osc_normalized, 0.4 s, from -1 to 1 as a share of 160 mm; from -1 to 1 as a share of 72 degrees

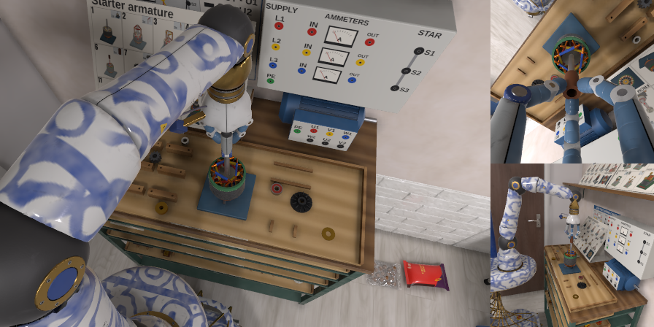R 454 -66 262, 0 1 -100, 96 27 1, 15, tips 0 -16 146, 14 8 146, -13 7 146. Base. Camera 120 -158 797, 48 7 -87, 22 -97 4

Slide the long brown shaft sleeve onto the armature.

[-0.004, -0.003, -0.244, 0.000, 0.000, 0.000, 0.99, 0.000, 0.000, 0.000, 0.000, 0.000, 0.000, 0.000, 0.000, 0.000, 0.000, 0.000, 0.000]
